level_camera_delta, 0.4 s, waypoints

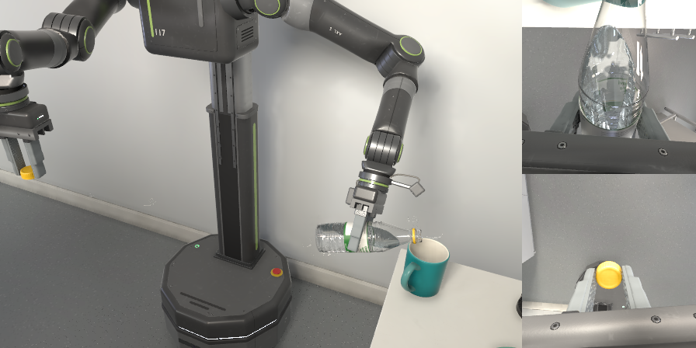R -422 385 682, 0 100 0, -97 -1 25, 30. L 197 597 717, -27 84 -48, -42 -55 -72, 56. Camera 673, -1 51 86, 100 1 0

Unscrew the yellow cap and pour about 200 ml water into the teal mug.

R499500500500500500470 L496484501505500514495
